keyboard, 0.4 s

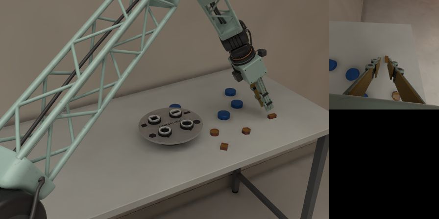R 368 716 1229, 45 88 14, 31 0 -95, 29. Base. Camera 787, -2 51 86, 100 4 0

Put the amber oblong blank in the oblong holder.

> d24 f11 s2 q2 l1
